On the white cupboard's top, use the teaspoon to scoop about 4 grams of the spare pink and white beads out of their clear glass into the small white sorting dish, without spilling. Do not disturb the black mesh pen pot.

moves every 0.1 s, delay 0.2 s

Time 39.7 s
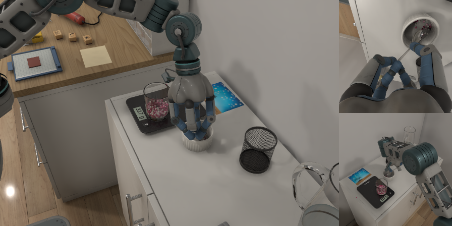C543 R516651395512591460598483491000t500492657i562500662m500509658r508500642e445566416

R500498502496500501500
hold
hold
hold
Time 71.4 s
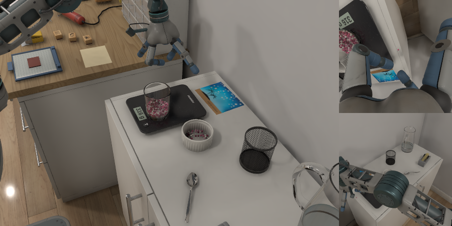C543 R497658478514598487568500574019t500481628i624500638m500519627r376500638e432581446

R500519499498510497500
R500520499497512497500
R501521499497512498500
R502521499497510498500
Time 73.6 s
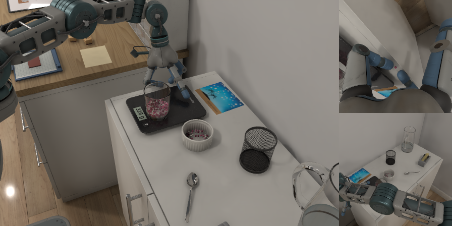C543 R498680477515596477584500554019t500481628i624500638m500519627r376500638e436600450

R500500500
hold
hold
hold
hold
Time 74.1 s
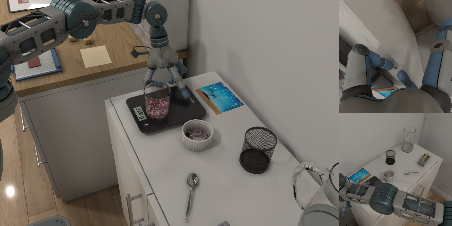C543 R498680477515596477584500554018t500481628i624500638m500519627r376500638e436600450

hold
Rt500505500m500495500
hold
R501501500t500505500m500495500
Rt500505500m500495500
R500501499t500505500m500495500
R500502500t500505500m500495500
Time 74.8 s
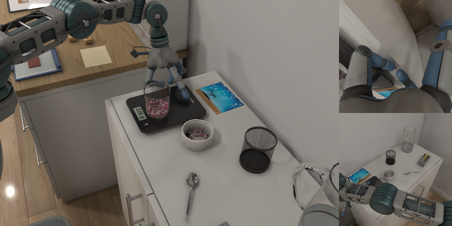C543 R498681477515596477584500554007t500487627i624500638m500513627r376500638e437600450

Rt500505500m500495500
R500501500t500505501m500496501
Rt500504501m500496501
Rt500505500m500495500
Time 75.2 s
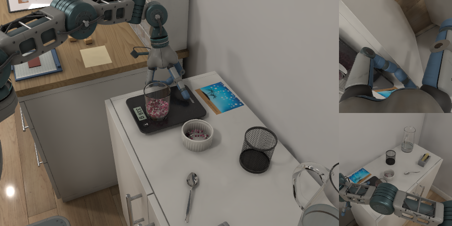C543 R498681477515596477584500554000t500493627i624500638m500508627r376500638e436600450

Rm500494499
hold
R500503499t500502497m500497497
R500502499t500504496i497500502m500495495r502500502
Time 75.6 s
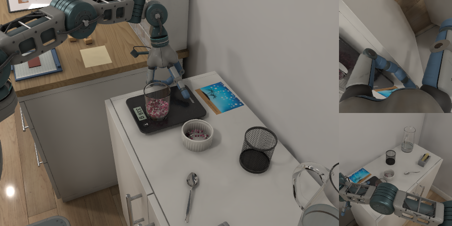C543 R498680477515596477584500554000t500494630i624500638m500508629r376500638e436600450

Ri494500506r506500505
Ri493500506r507500506
Ri493500505r507500506
Ri493500505r507500505
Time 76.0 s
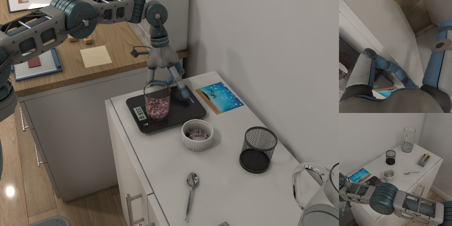C543 R498680477515596477584500554000t500494629i619500642m500508629r381500642e436600450

Rt500502498i494500504m500496497
Ri496500503r501500501
Ri499500501r503500502
Rt500502497r502500502
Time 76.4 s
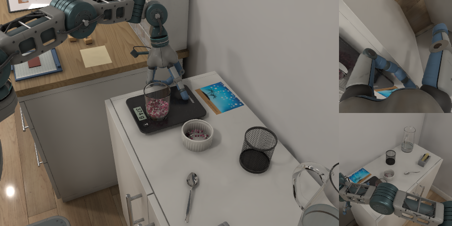C543 R498680477515596477584500554000t500494629i613500647m500508629r385500645e436600450

Ri501500499r501500500
Rm500495496r501500501
R500499500i498500501r500500499
R501496500i496500503m500495496r501500500
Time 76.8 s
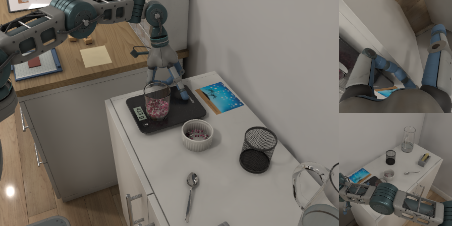C543 R498680477515596477584500554000t500494628i612500647m500508629r384500645e436600450

R501494500i495500504r502500502
R500492500i494500504r507500505
R499491500t500503497r507500505
R500490500t500503498i498500501m500496497r504500503
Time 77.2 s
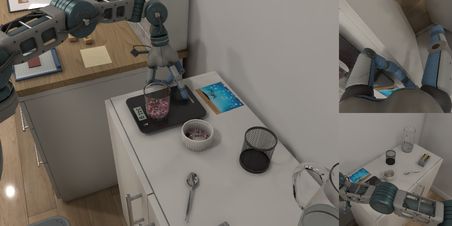C543 R498678477515596477584500554000t500493628i608500651m500508628r387500647e437599450

R501490499t500502498i501500499m500497497
R500491499t500501498i504500498r499500499
R499492500i505500497m500498497r495500497
R499494500t500501498
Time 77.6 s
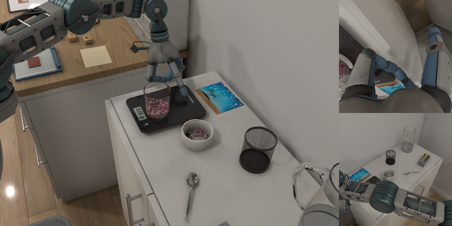C543 R498674476515596477584500554000t500493628i607500651m500508628r390500650e436596450

R500497500i503500498r498500498
Rt500501499m500498498r497500498
Ri501500499
Rt500500499i501500499r501500500
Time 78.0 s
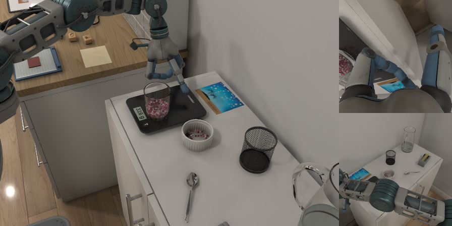C543 R498673477515596477584500554000t500493627i611500648m500508628r387500647e437595449

R500499500r499500499
R500491499500501500500i499500500m500499498
R500480499501504500500i499500500r502500502
R499467497504508500500e494482499
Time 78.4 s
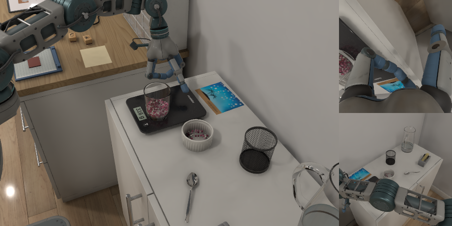C543 R498671477515596477584500554000t500492627i612500648m500508627r385500646e437594449

R497459495506512500500r502500502e490482501
R496460492508516499500r498500498e487489500
R497467487509520499500r496500497e488495496
R498474483510522500500r496500497
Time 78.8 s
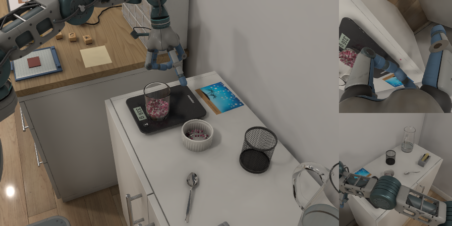C543 R497658476512598482590496543000t500492627i611500648m500508627r387500648e434588449

R497476484511522500500
R497478484511522500500
R497478484510522500500
R497480486509520500500
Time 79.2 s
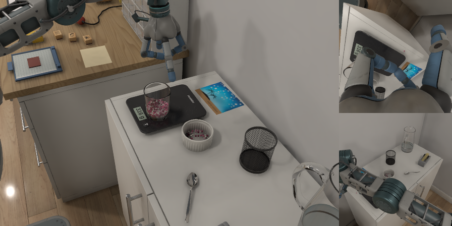C543 R496646469509599496599491508000t500492627i611500648m500508627r383500645e430590446

R498482487509518500500
R499486490507514500500
R499490493504510500500
R499495497502505500500
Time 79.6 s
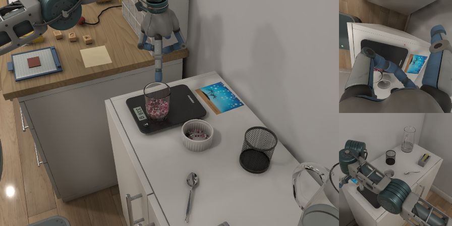C543 R495638464510599507598491481000t500492627i611500648m500508627r383500645e430590442

hold
R501500499
hold
hold
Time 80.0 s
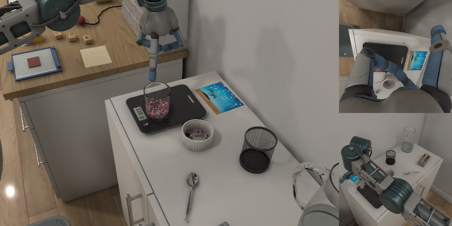C543 R495637463511599508597492476000t500492627i611500648m500508627r383500645e430589441

Rt500500501m500500501
Rt500487517i496500503m500512517r505500504
Rt500460533i490500506m500544533r512500508
Rt500433531i485500508m500566531r520500511
Rt500434515i486500507m500573515r517500509
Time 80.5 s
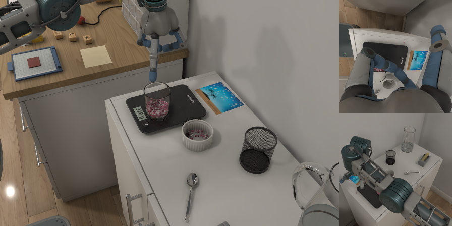C543 R495637463511599508597492477022t500479645i608500650m500520643r387500648e430589441

Rt500454500m500551501r513500506
Rt500478495
Rt500489496m500511496
hold
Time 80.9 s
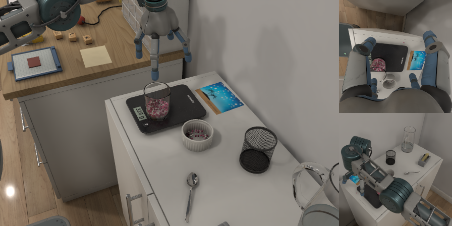C543 R495637463511599508597492477159t500411660i595500657m500589659r405500657e430589441

R499500499501502500500t500507499i489500501m500493499r510500500
R499499497502504500500t500512500i487500501m500488500r513500500
R499499494504508500500t500511500i488500500m500488500
R498498491506512500500t500511500i490500500m500489500r511500500
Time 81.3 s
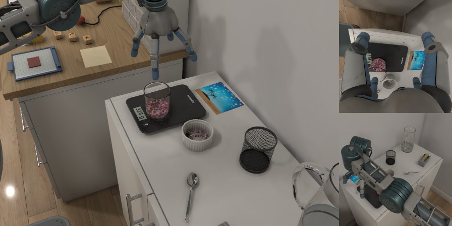C543 R495637463511599509596492474153t500414658i586500658m500587658r414500658e430590441

R497498489508516500500t500511500i490500500m500489500r511500500
R497497487509519500500t500511500i489500500m500488500r511500500
R497495487508518501500t500510500i489500500m500489500r511500500
R498495491505512501500t500510500i490500500m500489500r511500500
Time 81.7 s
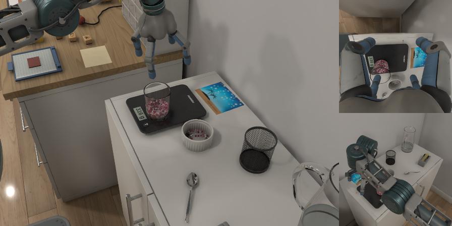C543 R494636459513598516590495456130t500426658i576500658m500575658r425500658e429594438

Rt500501500i498500500m500498500r503500500
R500500500500501501500t500505500i492500500m500491500r509500500
Rt500502500i496500500m500497500r503500500
hold
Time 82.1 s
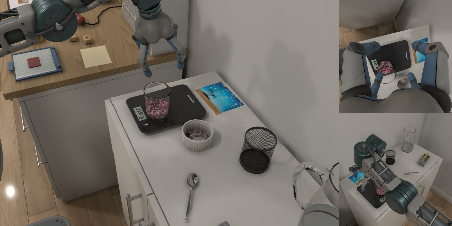C543 R493634457515597520582499443112t500434658i566500658m500565658r435500658e429593436

Rt500503500i495500500m500494500r506500500
Rt500500499i500500499m500501500r500500499
Rr499500500
Rt500499500
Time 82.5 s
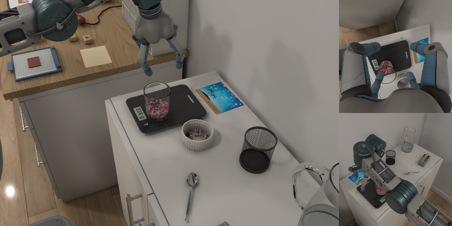C543 R493635457515597520583499443102t500439658i561500658m500559658r440500658e429593436

Ri501500500
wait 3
R501500497499501500500
R503499492497503500500
R505498485495504501500
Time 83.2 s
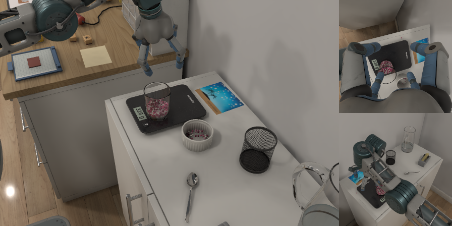C543 R493635456515597520582499443106t500437658i563500657m500562658r438500658e429593436

R508497478493506501500
R511497471491508501500e499485492
R513495467490509500500e497483490
R514493463489511498500e497480490
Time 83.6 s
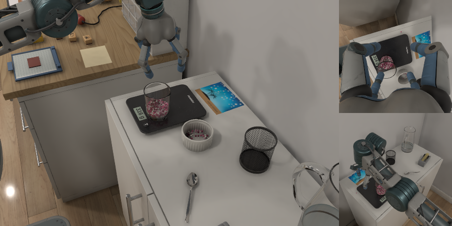C543 R496634449515598511578495438106t500437658i563500657m500562658r438500658e430588434

R517491459488512497500e499475489
R519490457488512495500e496472487
R519490458489512493500e492471485
R518490461491512491500e491471485
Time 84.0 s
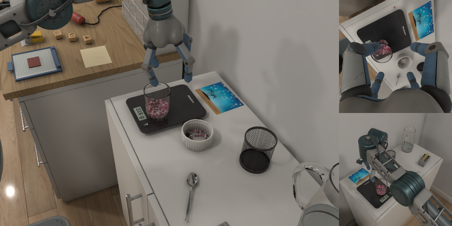C543 R502631433517598492567483428106t500437658i563500657m500562658r438500658e429578429

R517490465494512490500e489472484
R516492470497512488500e485471483
R513495476501511487500e484470482
R508498484505510486500e481470482
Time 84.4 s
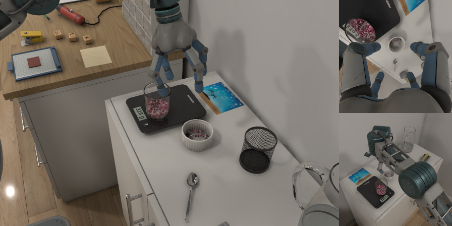C543 R511627415527593477548466419106t500437658i563500657m500562658r438500658e425566423

R503500492509510486500e477469482
R497503501513510487500e477472484
R491505508517510489500e475474484
R485506514521511490500e474477485
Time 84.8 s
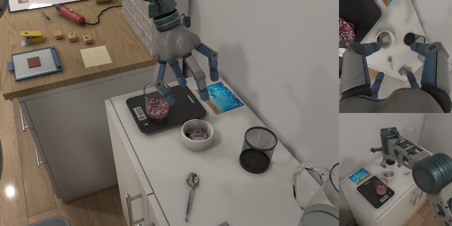C543 R513627411540590480531466411106t500437658i563500657m500562658r438500658e417554416

R480506518523511492500e472479486
R475505523524511494500e474481489
R473504524525511497500e476485490
R472503525525510499500e478488491
